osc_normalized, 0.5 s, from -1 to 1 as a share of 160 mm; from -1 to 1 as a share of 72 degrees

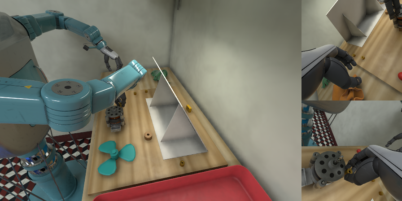R 454 34 112, 0 -1 -100, -58 81 -1, 9, tips 14 34 124, 25 58 125, 6 58 125. L 427 312 167, 0 0 -100, -92 39 0, 32, tips 15 -23 124, 24 -71 125, 6 -70 125. Base. Camera 482 -544 547, 16 79 -60, 98 -20 1

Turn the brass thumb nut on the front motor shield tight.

[-0.002, -0.005, -0.001, -0.004, -0.003, -0.624, 1.00, 0.000, 0.000, 0.000, 0.000, 0.000, 0.000, 0.000, 0.000, 0.000, 0.000, 0.000, 0.000, 0.000, 0.000, 0.000, 0.33, 0.000, 0.000, 0.000, 0.000, 0.000, 0.000, 0.000, 0.000, 0.000, 0.000, 0.000, 0.000]
